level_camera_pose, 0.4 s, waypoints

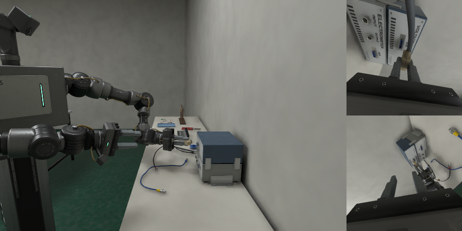R -137 237 703, 83 17 53, -32 92 21, 42. L 67 334 963, 93 0 -36, 0 -100 1, 17. Camera 493, 0 20 98, 100 -1 0
R466559426583517553468592521042 L517583491593500464500400501017

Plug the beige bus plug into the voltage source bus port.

L517583491593500464500400500000
